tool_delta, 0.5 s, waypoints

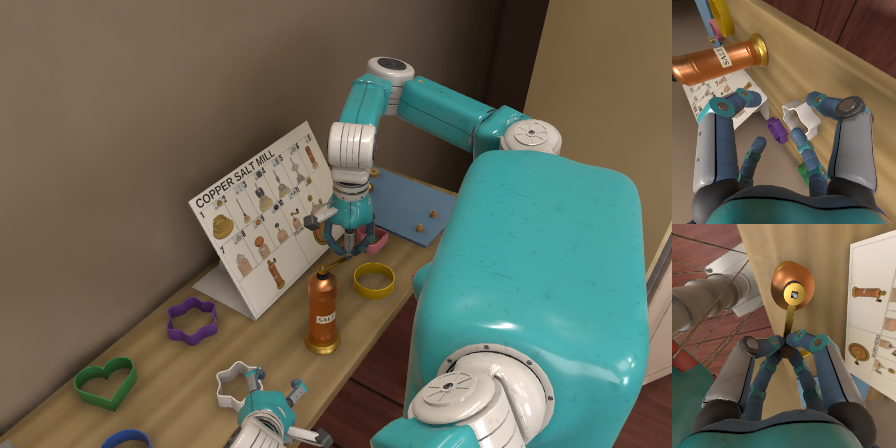R 31 663 774, 0 100 0, 2 0 100, 10, tips 0 -9 123, 13 0 123, 0 14 123, -10 0 122. L -90 787 552, 2 58 82, 52 69 -50, 67, tips 0 40 123, 40 0 123, 0 -40 123, -20 0 123. Base. Camera 1697, 1 62 79, 100 -1 0

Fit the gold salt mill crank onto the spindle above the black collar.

R494486506500500534490t501514492i474502483m504475484r519502488 L500500499500500500456t500476500i478500500m500522500r511500500 B501500500
